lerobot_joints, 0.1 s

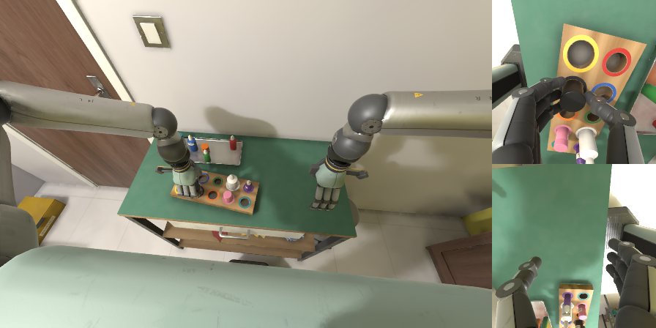R joints 104 45 -116 125 -72 0 -12, 415 -205 941, -1 0 -100, -100 0 1, 105, tips 0 -62 145, 23 60 147, 0 60 147, -23 60 147. L joints 97 46 -123 119 -62 -8 -22, 423 229 867, 0 -2 -100, 100 -1 0, 34, tips 0 25 145, 23 -21 146, 0 -26 147, -23 -21 146. Torso joints 779. Base. Head 5 56. Camera 126 6 1493, 55 5 -83, 9 -100 0
{"right_j1.pos": 103.6, "right_j2.pos": 44.5, "right_j3.pos": -115.7, "right_j4.pos": 125.2, "right_j5.pos": -71.6, "right_j6.pos": -0.5, "right_j7.pos": -11.7, "right_grip.pos": 83, "right_thumb_x.pos": 0.0, "right_thumb_y.pos": -62.2, "right_thumb_z.pos": 145.3, "right_index_x.pos": 23.0, "right_index_y.pos": 60.2, "right_index_z.pos": 146.8, "right_middle_x.pos": 0.0, "right_middle_y.pos": 60.4, "right_middle_z.pos": 147.0, "right_ring_x.pos": -23.0, "right_ring_y.pos": 60.5, "right_ring_z.pos": 146.9, "left_j1.pos": 97.1, "left_j2.pos": 46.2, "left_j3.pos": -122.8, "left_j4.pos": 118.8, "left_j5.pos": -62.2, "left_j6.pos": -8.2, "left_j7.pos": -21.8, "left_grip.pos": 27, "left_thumb_x.pos": 0.0, "left_thumb_y.pos": 24.9, "left_thumb_z.pos": 145.0, "left_index_x.pos": 23.0, "left_index_y.pos": -21.2, "left_index_z.pos": 145.9, "left_middle_x.pos": 0.0, "left_middle_y.pos": -26.5, "left_middle_z.pos": 146.8, "left_ring_x.pos": -23.0, "left_ring_y.pos": -21.5, "left_ring_z.pos": 145.6, "t1.pos": 778.7, "forward.pos": 0.0, "left.pos": 0.0, "turn_left.pos": 0.0, "pan.pos": 5.1, "tilt.pos": 56.0}

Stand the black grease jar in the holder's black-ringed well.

{"right_j1.pos": 103.6, "right_j2.pos": 44.5, "right_j3.pos": -115.7, "right_j4.pos": 125.2, "right_j5.pos": -71.6, "right_j6.pos": -0.5, "right_j7.pos": -11.7, "right_grip.pos": 84, "right_thumb_x.pos": 0.0, "right_thumb_y.pos": -61.9, "right_thumb_z.pos": 145.2, "right_index_x.pos": 23.0, "right_index_y.pos": 60.0, "right_index_z.pos": 146.7, "right_middle_x.pos": 0.0, "right_middle_y.pos": 60.1, "right_middle_z.pos": 146.9, "right_ring_x.pos": -23.0, "right_ring_y.pos": 60.2, "right_ring_z.pos": 146.8, "left_j1.pos": 96.9, "left_j2.pos": 46.1, "left_j3.pos": -122.9, "left_j4.pos": 118.6, "left_j5.pos": -62.0, "left_j6.pos": -8.4, "left_j7.pos": -21.9, "left_grip.pos": 15, "left_thumb_x.pos": 0.0, "left_thumb_y.pos": 20.7, "left_thumb_z.pos": 143.9, "left_index_x.pos": 23.0, "left_index_y.pos": -20.8, "left_index_z.pos": 145.8, "left_middle_x.pos": 0.0, "left_middle_y.pos": -18.7, "left_middle_z.pos": 144.9, "left_ring_x.pos": -23.0, "left_ring_y.pos": -20.7, "left_ring_z.pos": 145.5, "t1.pos": 778.7, "forward.pos": 0.1, "left.pos": 0.0, "turn_left.pos": 0.0, "pan.pos": 5.0, "tilt.pos": 56.0}
